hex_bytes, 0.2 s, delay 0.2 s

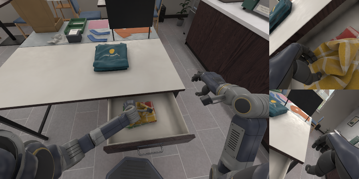R 290 409 337, -3 91 40, -7 -40 91, 52, tips 15 13 124, 21 80 126, 4 80 125, -13 81 122, -27 83 109. L -16 715 371, -1 100 7, 13 7 -99, 33, tips 15 -23 124, 21 -71 126, 4 -71 125, -12 -71 122, -28 -74 109. Base. Head 5 52. Camera 1430, 0 79 61, 100 0 0

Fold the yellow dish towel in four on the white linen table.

80080080080080080075E800800800800800800800800800800800800800800800800800800800800800B0A8017C88017FF81A8008018127FF8018527FF7FF863800800800800800800
